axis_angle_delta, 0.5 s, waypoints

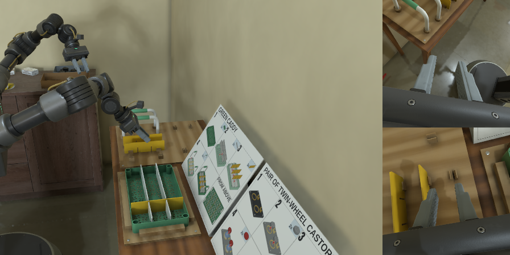R 662 -183 904, 63 -11 -77, -17 -99 0, 27. L 493 288 1062, 20 -69 -70, -96 -28 0, 31. Base. Camera 290 -1487 1606, 36 82 -44, 92 -39 3

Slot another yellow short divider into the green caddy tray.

right position: 0.9 4.9 0.0; rotation: 0.06 -0.97 0.22 0.2
left position: 0.0 0.0 0.0
base: 0.0 0.0 0.0
